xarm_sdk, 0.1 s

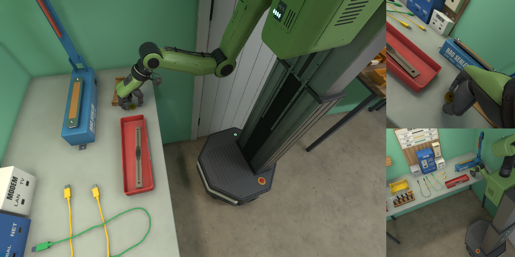R 543 -159 838, 0 -1 -100, 100 1 0, 22, tips 15 21 124, 15 72 125, 6 44 75, -10 40 66. Base. Camera 506 366 1419, -22 -50 -84, -94 35 4
arm.set_servo_cartesian([543.0, -159.4, 837.8, 179.9, 0.8, 90.3])
arm.set_gripper_position(192)
arm.move_thumb(14.7, 21.4, 124.3)
arm.move_index(15.0, 72.2, 125.4)
arm.move_middle(6.2, 43.9, 74.6)
arm.move_ring(-9.9, 40.1, 66.1)
base.move(0.0, 0.0, 0.0)

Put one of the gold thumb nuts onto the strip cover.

arm.set_servo_cartesian([543.2, -159.5, 838.1, 179.9, 0.8, 90.4])
arm.set_gripper_position(141)
arm.move_thumb(14.7, 25.9, 124.3)
arm.move_index(15.0, 67.7, 125.4)
arm.move_ring(-9.9, 39.9, 66.6)
